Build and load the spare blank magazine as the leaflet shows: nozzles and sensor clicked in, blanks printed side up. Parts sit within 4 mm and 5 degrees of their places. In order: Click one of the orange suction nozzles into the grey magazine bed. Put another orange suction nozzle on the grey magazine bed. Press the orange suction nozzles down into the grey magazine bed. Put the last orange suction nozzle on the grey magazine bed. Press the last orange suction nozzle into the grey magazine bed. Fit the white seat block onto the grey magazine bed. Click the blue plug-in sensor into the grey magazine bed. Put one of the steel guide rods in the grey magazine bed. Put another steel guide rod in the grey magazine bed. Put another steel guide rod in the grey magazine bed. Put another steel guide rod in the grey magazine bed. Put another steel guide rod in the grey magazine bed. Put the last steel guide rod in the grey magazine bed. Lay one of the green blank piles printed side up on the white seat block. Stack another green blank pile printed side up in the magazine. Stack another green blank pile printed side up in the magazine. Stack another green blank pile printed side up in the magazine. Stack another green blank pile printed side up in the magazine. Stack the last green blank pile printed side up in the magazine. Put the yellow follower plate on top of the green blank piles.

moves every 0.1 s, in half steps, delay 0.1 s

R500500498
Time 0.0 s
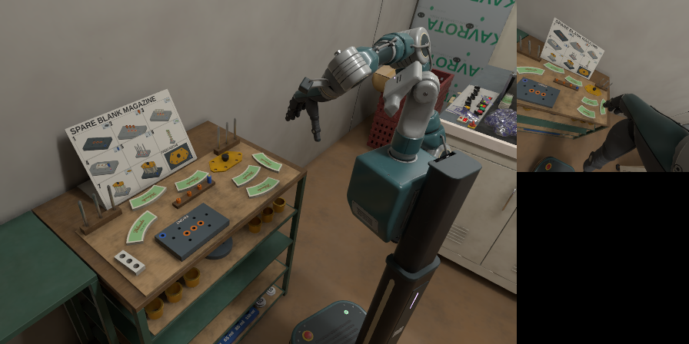C538 R534630463500600499447501585096t515488623i521606624m504606625r487607622l472604602e604588503

hold
Ri501500500r500489501l500498501
Ri502500500m501500500r500458494l502476507
Ri502500500m502500500r502437467l506446496
Rm502500500r503450448l507439468
Rl505462455
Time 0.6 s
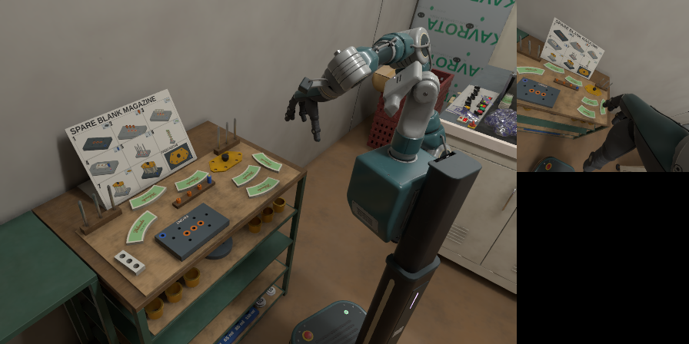C538 R533630463500600499447501585096t515488623i523605624m505606625r488562613l474576609e604588503

Rl501489465
Rl500500486
Rr500500495l501500495
Rl501501496 B500502501
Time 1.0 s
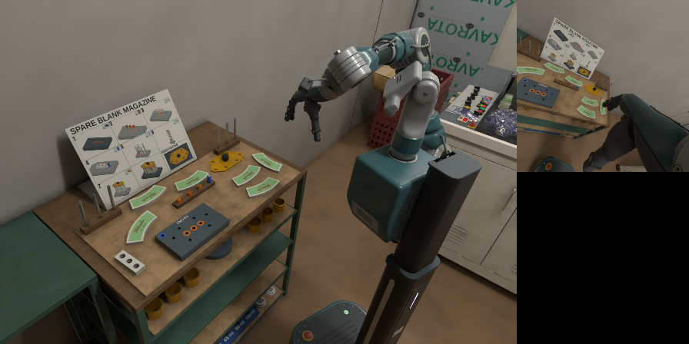C538 R534630463500600499447501585096t515488623i523606624m506606625r490540571l478538563e604588503

Rr500501497l500501497 B500508504
B499517508
R497500495 B499526513
B499534517
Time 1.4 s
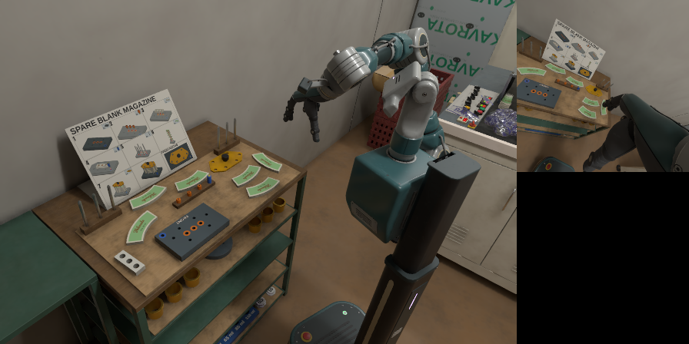C538 R532630462500600499446501584096t515488623i523606624m506606625r490540566l479539560e601588501

B498542521
B497548523
B497553526
B497557528
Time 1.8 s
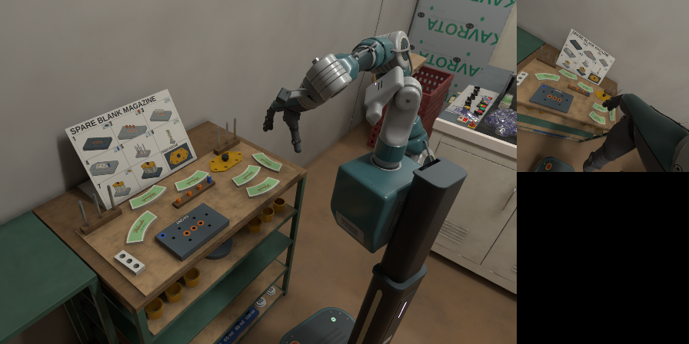C538 R517630447500600499441501581096t515488623i523606624m506606625r490541566l479539560e585588491

B497560530
B497562531
B496563532
B496563531
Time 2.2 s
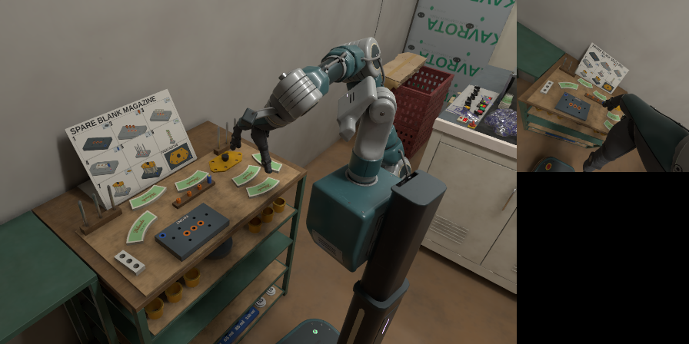C538 R497630424501600499434501575096t515488623i523606624m506606625r490541566l479539560e561588474

B496562530
B497559529
B497556528
B498551526
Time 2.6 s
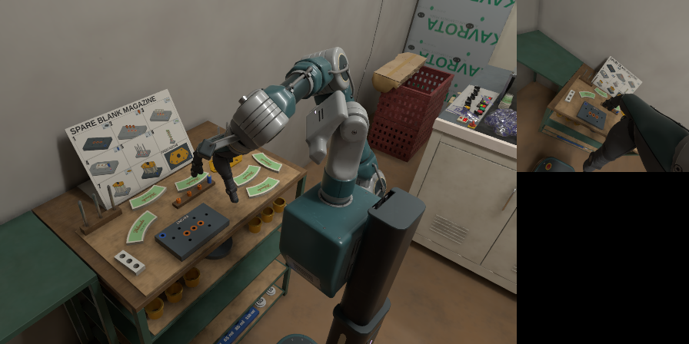C538 R479630398501600499428501569096t515488623i523606624m506606625r490541566l479539560e539588454

B498545522
B498537519
B499530515
B499522512
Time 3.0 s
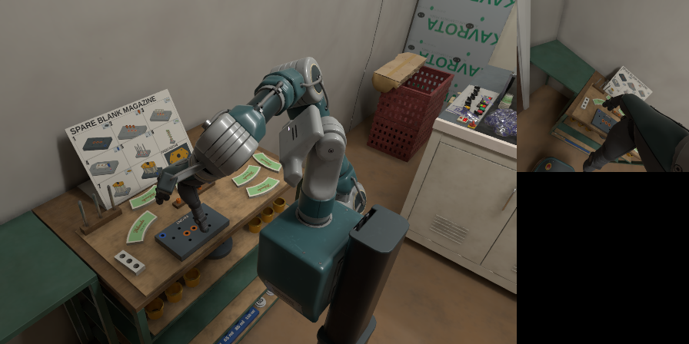C538 R467630378501600500423501564096t515488623i523606624m506606625r490541566l479539560e523588438

B500514507
B500506503
hold
hold
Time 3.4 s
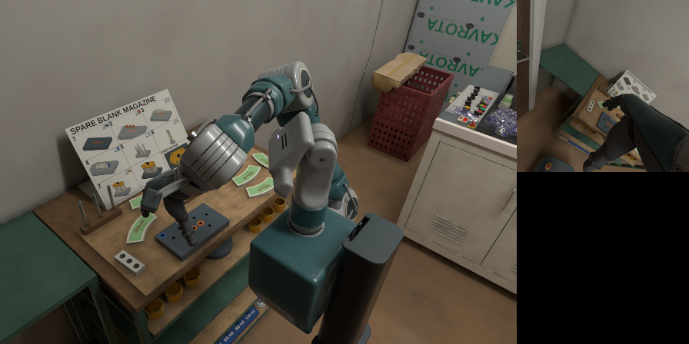C538 R463630371501600500422501562096t515488623i523606624m506606625r490541566l479539560e517588433

hold
hold
hold
R498504518e513494513
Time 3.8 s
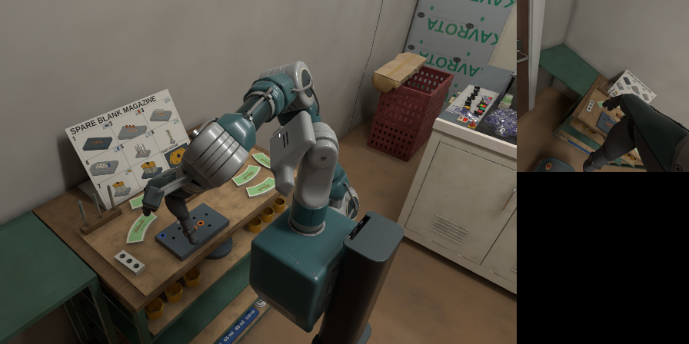C538 R463630372501600499422501562096t515488623i523606624m506606625r490541566l479539560e517588433

R494510544t500503501i500494501m500497500e531488527
R489526575t500508501i500489501m500492500e536490551
R485544595t500512501i501486501m500488500
R482558609t500512500i501488500m500488500
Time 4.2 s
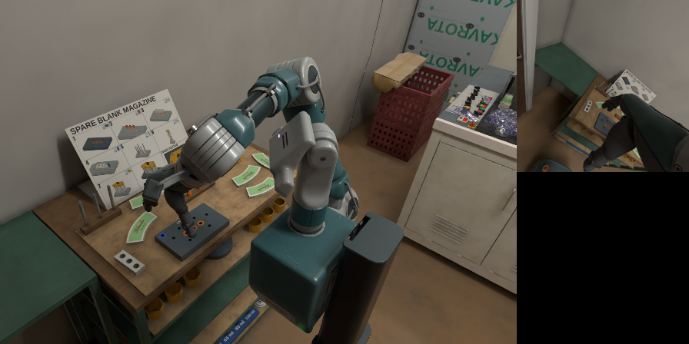C538 R462632380501600500422501562094t515491624i523599625m506603625r490541566l479539560e522587438

R479566612t500511500i500489500m500488500
R481570611t500512500i500489500m500488500
R482570607502502500500t500514500i500488500m500488500
R482570607t500512500i500488500m500488500e513536579
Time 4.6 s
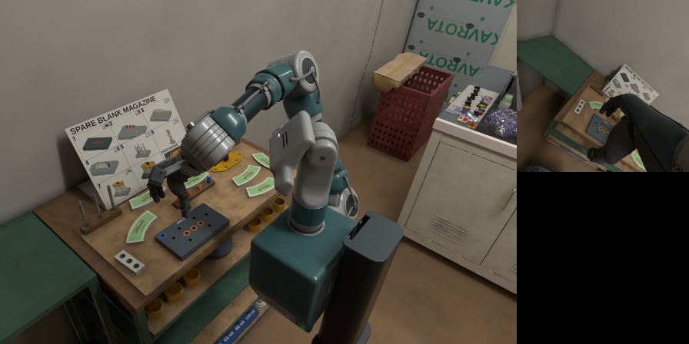C538 R457645404501600499422501562064t515506624i524583626m506587625r490541566l479539560e523592458

R480572606t500511500i500488500m500488500e515540577
R480574606t500509500i500494500m500488500e516544575
R480574606t500508500i500495500m500495500
R482574605t500503500m500496500
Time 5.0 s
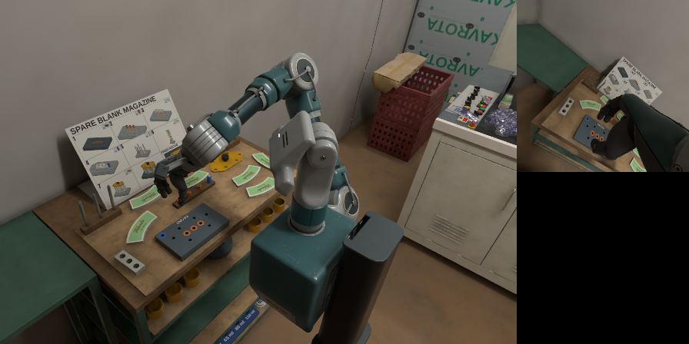C538 R453661427500600499422501563034t515521624i524569626m506572625r490541566l479539560e526600475

R483574603t500503500
R481574602t501510497i499494498m500493498r500500499l500500499
R481576602502502500500t500502500i500500499m500499500l501500500e521554554
R481576602i500502500e520554548
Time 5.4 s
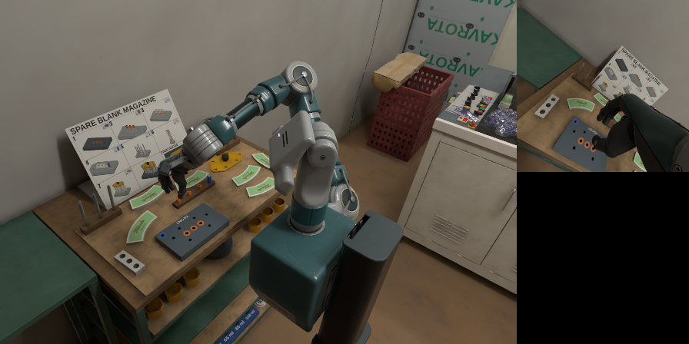C538 R449676449500600499422501563024t515527624i524566625m506567625r490541566l478539559e529612489

R481576602e520556546
R481578602e517560541
R481580600e514558536
R483578595e511556531
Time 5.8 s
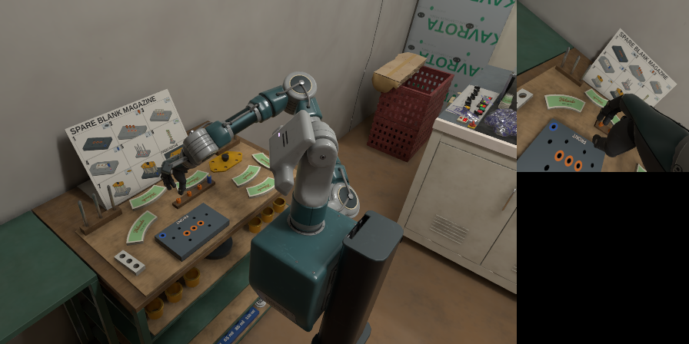C538 R444693471500600500423500563025t515527624i524568625m506567625r490541566l479539559e533624499

R482574586e506552526
R486564571e504546519
R490556553e501538515
R495542530e496530509
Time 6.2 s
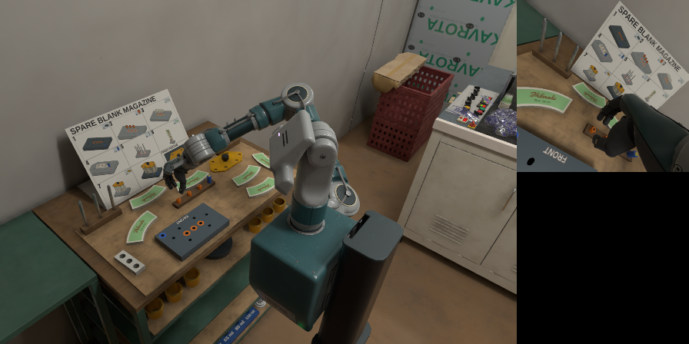C538 R441709490500600500423500563025t515527624i524568625m506567625r490541566l479539559e535635504

R497532512e495518505
R498516500
hold
R501498496
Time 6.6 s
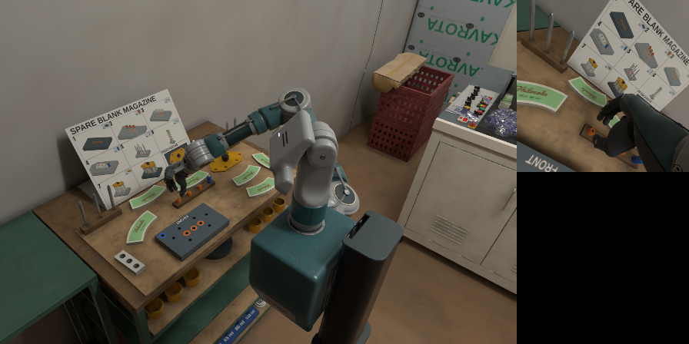C538 R440716495500600500423500563025t515527624i524568625m506567625r490541566l479539559e534639505

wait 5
R501498496
hold
hold
hold
R500512498
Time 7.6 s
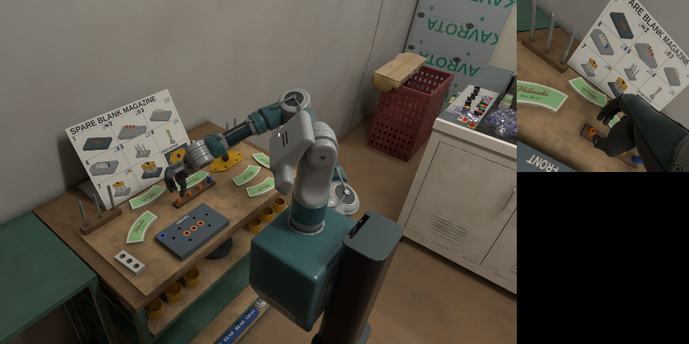C538 R440716494500600500423500564025t515527624i524568625m506567625r490541566l479539559e534639505

R500524498500502500500
R500536498
R498536498t500503500i500498500m500497500
R500536498t500505500i500496500m500495500
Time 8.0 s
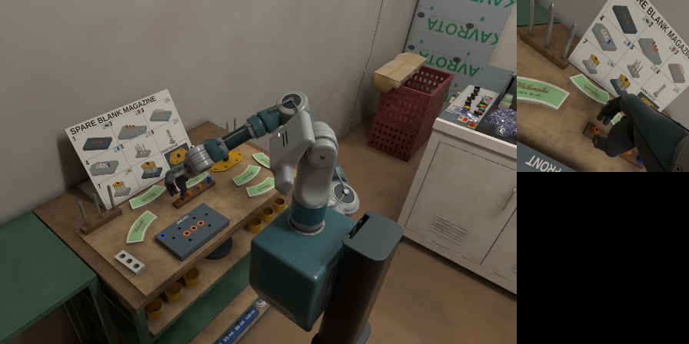C538 R440721495500600500423500564025t515527624i524568625m506567625r490541566l479539559e533641506

R500528498t500505500i500496500m500495500
R501516496t500505500i500496500m500495500
R501504496t500504500i500496500m500495500
Rt500504500i500496500m500495500
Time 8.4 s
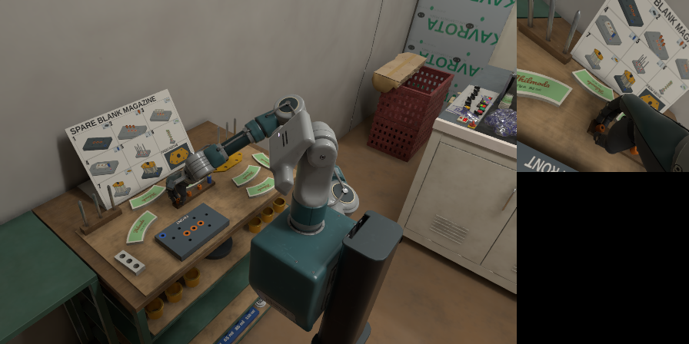C538 R440726495500600500423500564014t515533624i524563625m506561626r490541566l479539559e531645506

Rt500504500i500495500m500499500
Rt500499500i500495500
Ri500495500
Rt500504499i500499500m500497499
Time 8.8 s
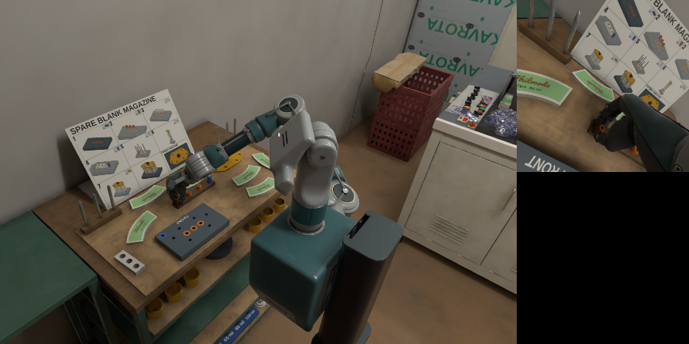C538 R440726495500600500423500564010t515534625i524558626m506561626r490541566l479539559e532645506

Rt500510498i499497499m500495498r500500499l500500499
Rt501515496i499495498m500492497r500500497l500500497
Rt501515495i498493497m500491496
Rt501515495i498492497m500490496r500500497l501500497
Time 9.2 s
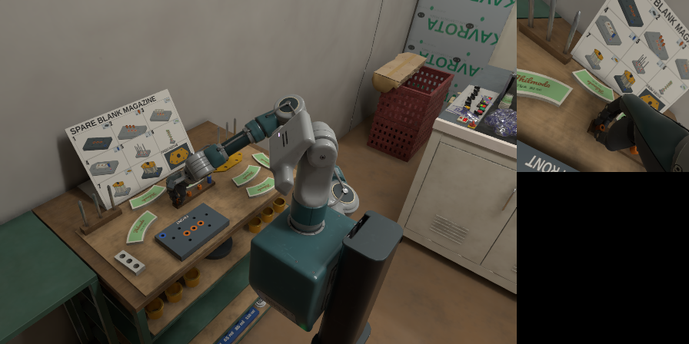C538 R440726495500600500423500564007t515536625i524557626m506560626r490540564l479539557e532645507

Rr500500497l501501498
Rl501501498
Rr500500497l500500498
hold
R501498496i499493497r500500497l500500498
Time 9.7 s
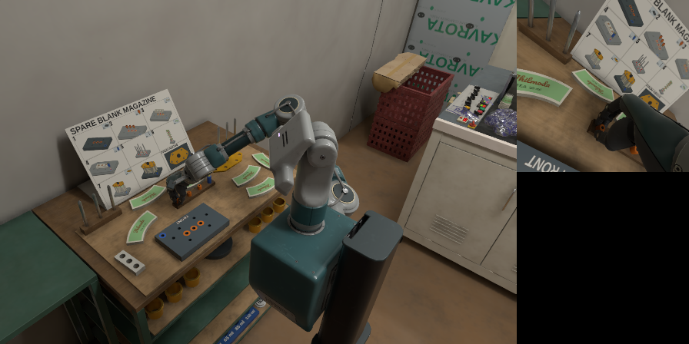C538 R440726495500600500423500564007t515536625i523557625m507560626r491540560l479540554e532645507

R501484496
R501464494t501512496i499495498m499491497r499501498l500501498e505478495
R504444482t500511497i499496499m499492497e510468494
R510434463l500501499e510464492
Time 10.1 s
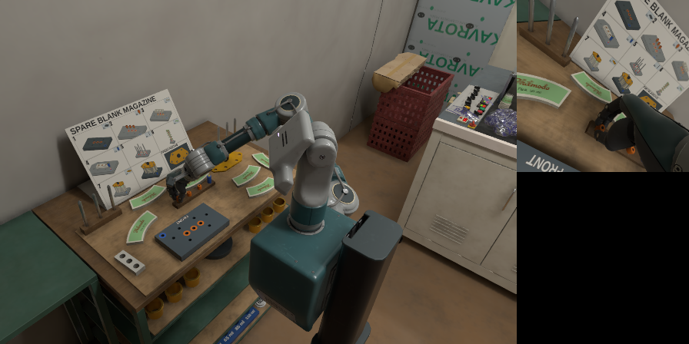C538 R440722494500600500423500564007t516536625i524556625m506560626r490541557l479540552e532643506

R520444441t500511496r500501499l500501499e506466491
R526460420e498470489
R529478406t500512496i499495498r500502499e487476487
R530490402t500513496m500491496e477482484
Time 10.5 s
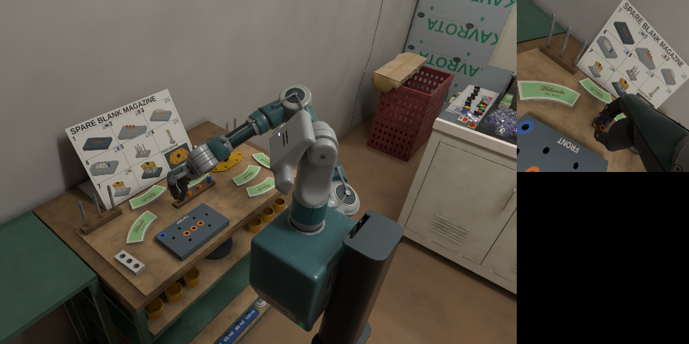C538 R445711481500600500423500564007t516536624i524557625m506560626r490542556l478541551e533635504

R529502406t500514496e469488485
R528514412t501515495i499494498e460494485
R523526427e458504486
R517532444i498495498m499490496
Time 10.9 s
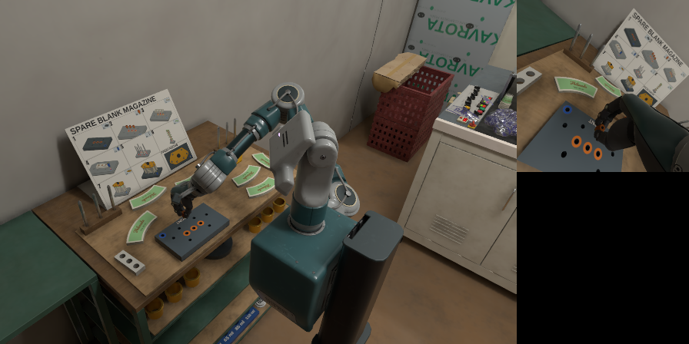C538 R451713462500600500423500564006t516536625i524556625m507560626r490543556l478541551e527632501

R509532467
R503526486
R503516497
R500506498
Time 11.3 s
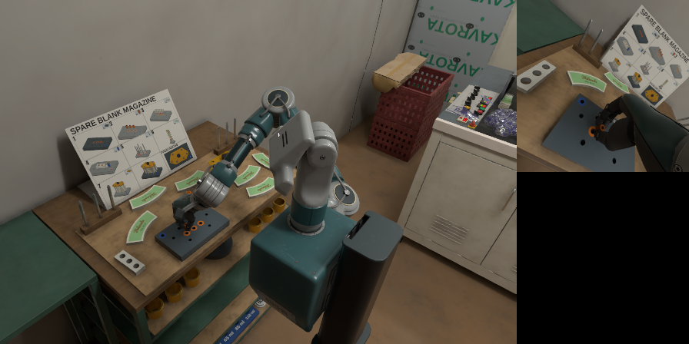C538 R453719457500600500423500564006t516536625i523557625m506559626r490543556l478541551e521635499

hold
hold
hold
R501504494502500498500t501522491i498491496m500487493l500500501
R500508492504500499500t502527488i498488495m499484492
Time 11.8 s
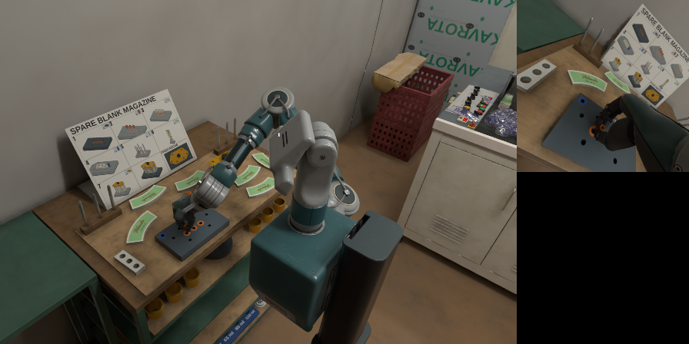C538 R453719457500600500423500564006t516536625i523557625m506559626r490543556l478541551e520636499

R500510492t502528488
R501510496m499484492
R500510498t501526488m501483491
R500510498
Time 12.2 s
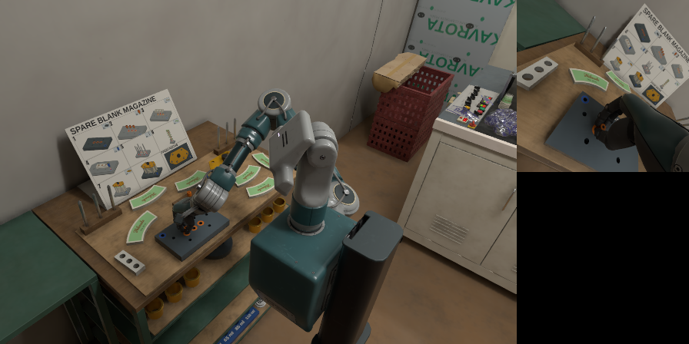C538 R453721456501600502423499564003t516539624i524555624m504559626r490543556l478541551e518637499

R500512498502500500500
R502514498t500525489m499483492l500500499
R503512497502500500500
Ri497491497m500482491
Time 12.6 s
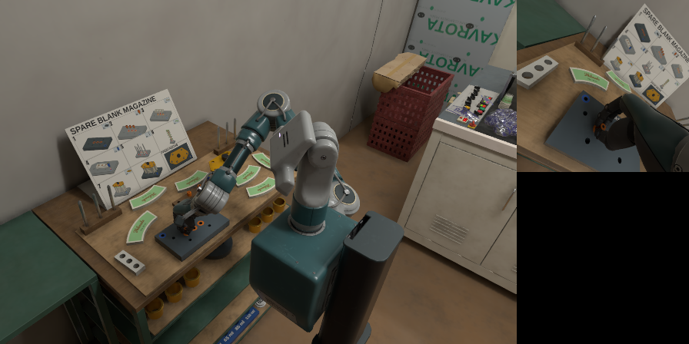C538 R453723456500600503423498564003t516539624i524554624m505560626r490543556l478541551e517638499

hold
hold
R501504496
R503504497498500498500
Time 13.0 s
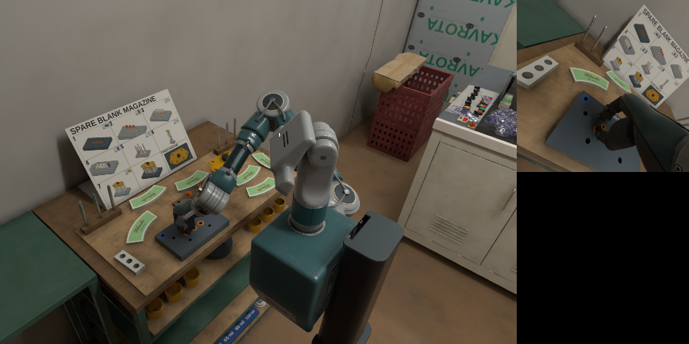C538 R453723456499600503423498564004t515538624i524554624m509562627r490543556l478541550e517638499

R507522495503500503500e490508498
R512540494510500510500i498494497
R512538494508500508500t505526488i498491496m496482492
R509530498
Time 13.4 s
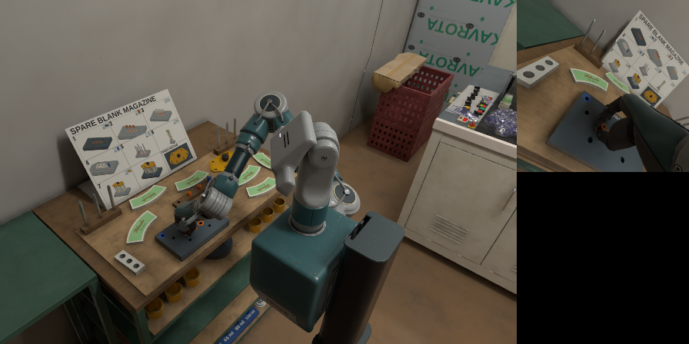C538 R453724455494600507424491564003t512540623i523553624m510564627r490543556l478541550e515638498

R502518502494500490500
R497506505489500483500
R497504503491500488500
hold
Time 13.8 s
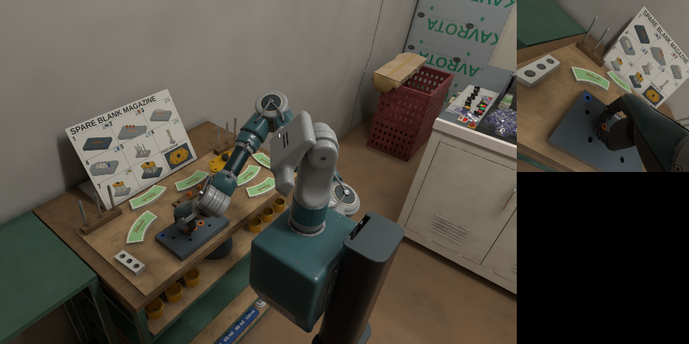C538 R453724455500600503423498564001t513540623i523549623m509564626r490543556l478541550e516638498

hold
R502506500498502498500
hold
hold
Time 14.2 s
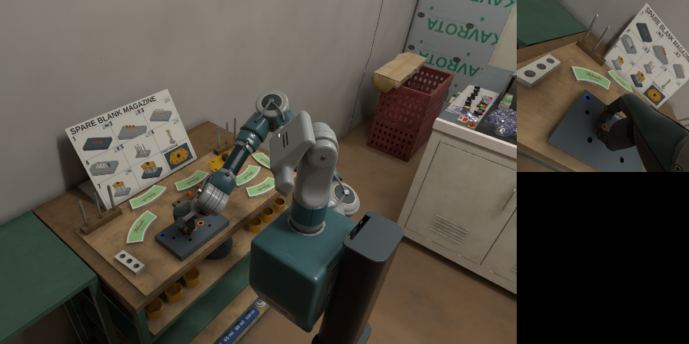C538 R453724455500600502423499564001t513539623i523548622m509564626r490543556l478541550e517638498

Rt505526488i499497498m497481493
Rt504521491m497485494
R502504500t502508497i500499499m499494498
Rt500499500i500500501m501500500
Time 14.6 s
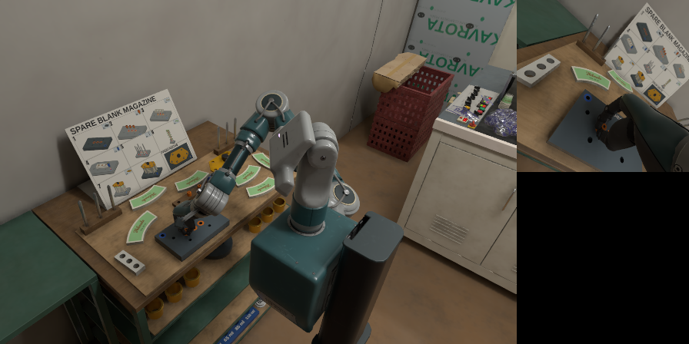C538 R453724455500600502423499564001t512539623i523549622m508564626r490543556l478541550e517638498

Rt500499500i500501500m501501500
R502500500t500499500i500502500m501502500
R502484502t501498500i500504500m500503500
R500462510e526472504
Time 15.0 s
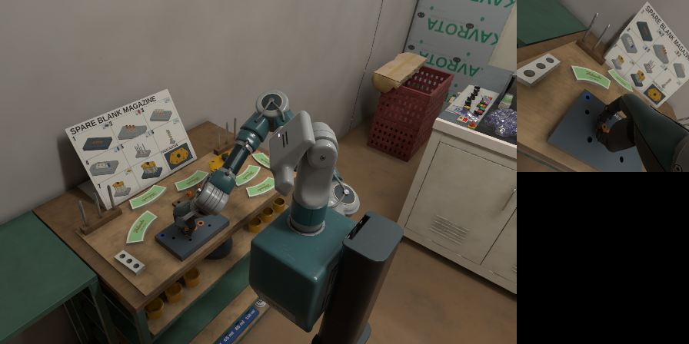C538 R453724456501600502423500564005t512537624i523549622m509566626r490543556l478541550e517638498

R497446540t501491500i501514502m499506500r500499502l500500502e553466512
R494444570t501491500i501516502m498503499r500498506l500499503e575472523
R492450590498500502500i501512502m498500499r500499504l501498506e582488527
R490458598t501497501m499497500r500497504l501499503e577498524
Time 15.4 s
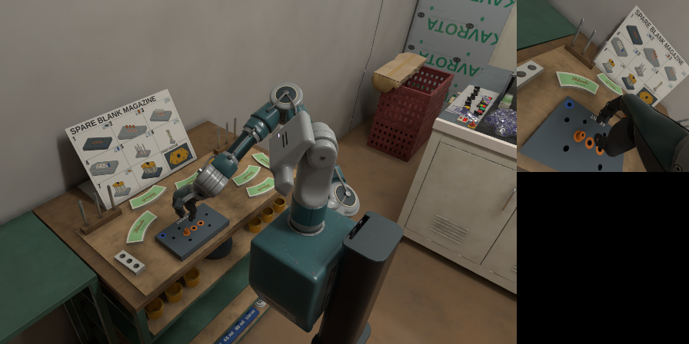C538 R452713466501600502423500564023t513529624i524564624m507570625r490541560l478541553e526632500

R490470600i500501501r500498504l501498503e565506519
R489478602l501499503e558512517
R489488604500500500500t501500500e546514515
R490498600m499500500r500501502
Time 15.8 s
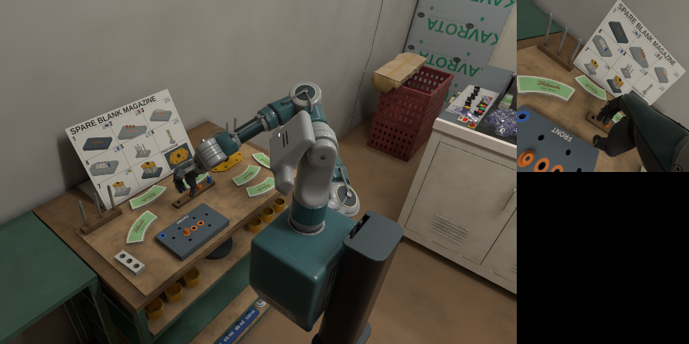C538 R449708488501600501423500564025t514527625i524567625m507568626r490539564l479538558e540633505

R491516584500500502500l500500501
R494534562
R497540532l500500501
R500532510
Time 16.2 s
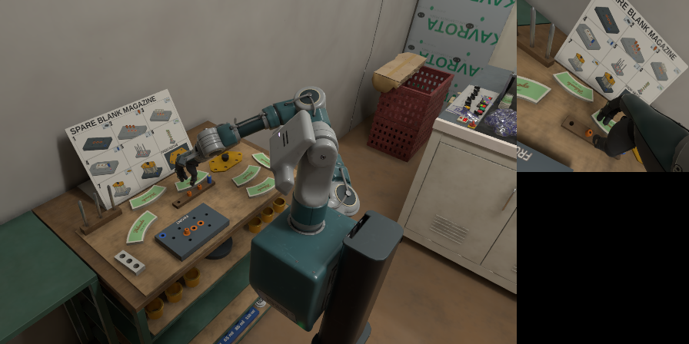C538 R448712505500600500423500564025t515527624i524567625m506568626r490540566l479539559e545638507

R500518498
R501506496500500500500
hold
hold
hold
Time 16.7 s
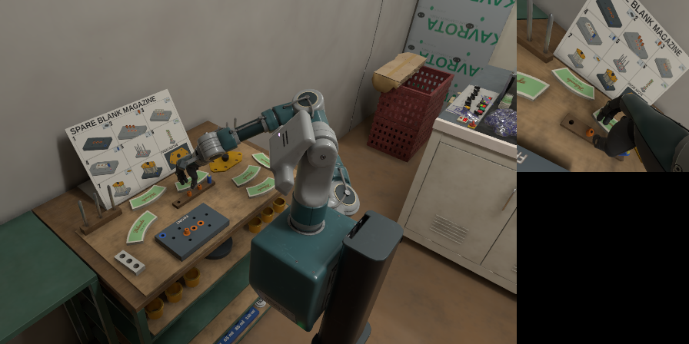C538 R448716505500600500423500564025t515527624i524567625m506568626r490540566l479539559e545640508

R500510498
R502522498
R502534498
R502536498t500503500i500497500m500496500
R500534498t500505500i500495500m500494500
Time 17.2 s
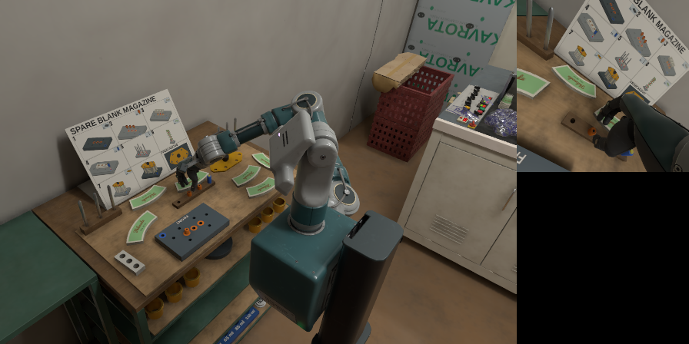C538 R448720505500600500423500564025t515527624i524567625m506568626r490540566l479539559e544642509

R500526498t500505500i500495500m500494500
R501514496t500504500i500494500m500494499
R501506496t500504500i500494500m500494500
Rt500504500i500494500m500494500
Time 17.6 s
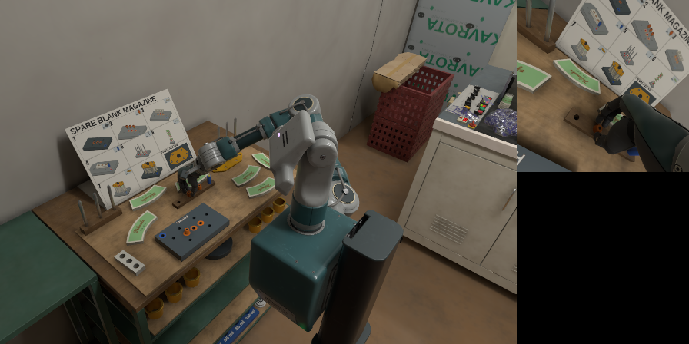C538 R448725506500600500423500564014t515532624i524561626m506561626r490540566l479539559e543645509

Rt500499500i500499500m500495500
Rt500501499i499498499m500499499
Rt501508498i499495498m500498498
Rt501514496i499493498m500496498r500500497l501501498
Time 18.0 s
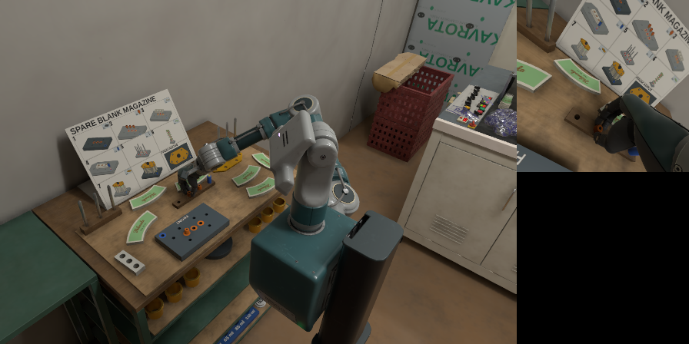C538 R448726505500600500423500564010t515532624i524558626m506556625r490540566l479539559e543646509

Rt501512497i499494498
R500494498r500500497l501501497
R500480498t502511497i498493498m500495498r500500497
R501462494l500500498
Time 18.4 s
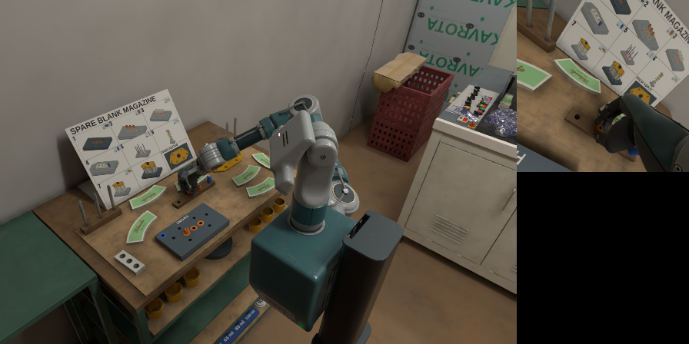C538 R448725505500600500423500564007t515534624i524558626m506556625r490540563l479540557e543646509

R505444477r500500497l500500498
R508436455
R514446427r500501497l500501498e500466490
R519462408
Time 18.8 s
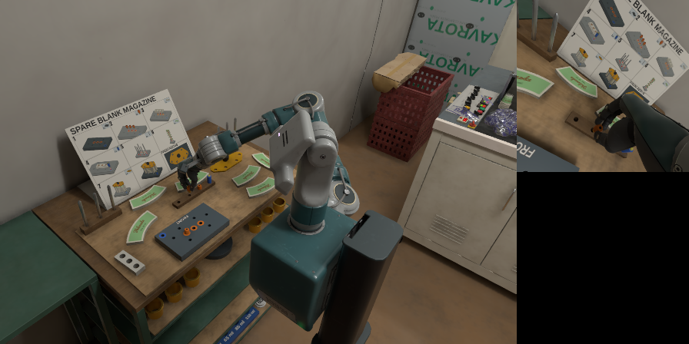C538 R449715501500600500423500564007t515534624i524558626m506556625r490540560l479540555e545641508

R521480396r500501498l500501498
R521492396t501513496r499501498l500501498
R521504396t501514495i498492497m499495497e460486487
R520514402t502515495i498491497m499494497r500501499e452488485
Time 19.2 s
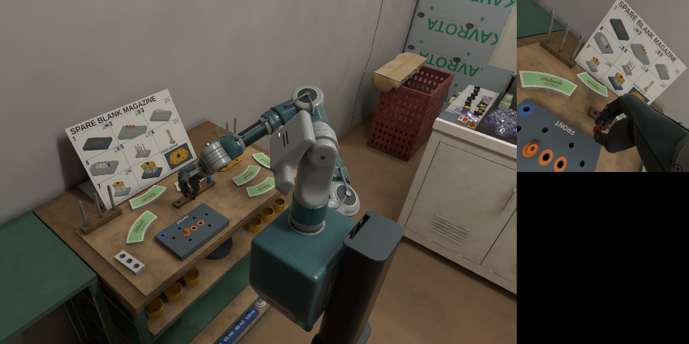C538 R453710481500600500423500564007t515534624i524558626m506556625r490541557l478541552e542636506

R517524418r500502499
R512532437500500500500
R506532462
R504528482
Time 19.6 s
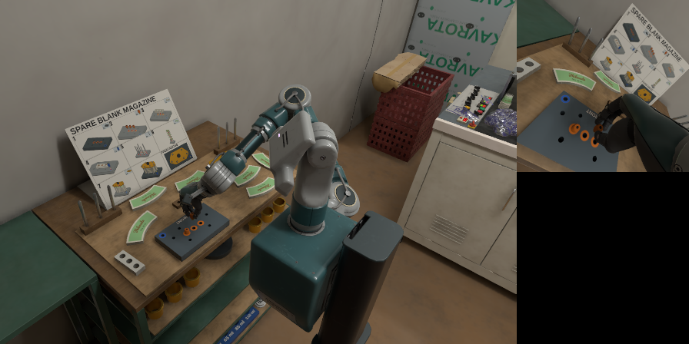C538 R457715465500600500423500564007t515535624i524558626m505555625r490543556l478542551e532635504

R501518496
hold
R500500498
hold
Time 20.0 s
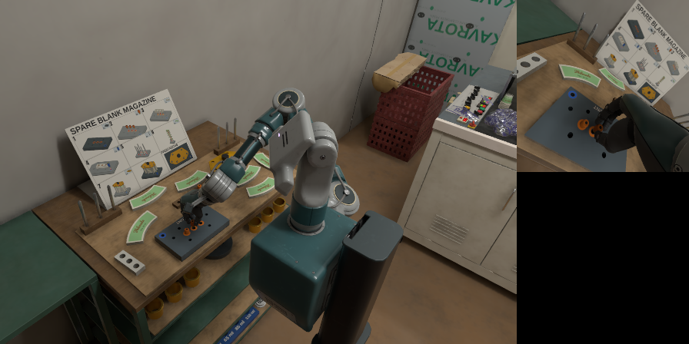C538 R457719463500600500423500564006t515535624i524558626m505555625r490543556l478542551e529638504

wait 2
R500500498500500502500t502521492i497487495m500492496
R503502497501500504500t503527489i497484493m500489495
R503502497501500506500
R503502497t504527489i496483493m500488494
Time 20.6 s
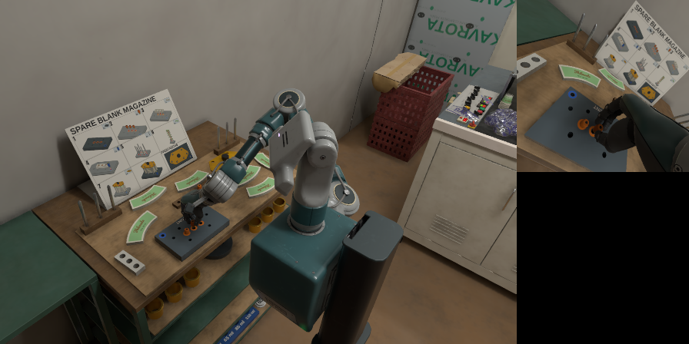C538 R457719463497600500423498564005t514536624i525557626m506555625r490543556l478542551e530639504

R502502498501500504500
R502504498501500506500
R503506497t503520493i498487495m499492496l500500499
R501508496t502519493
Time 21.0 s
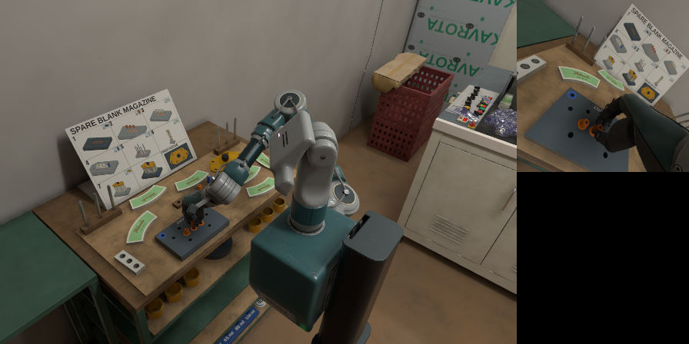C538 R458720463494600500423495564006t515535624i524558626m507555625r490543556l478542551e530640505

R500510498
R500510498
R501512496t504522492i496487495m499490495
R501512494502500502500t505524490i495485494m499489494e494502499
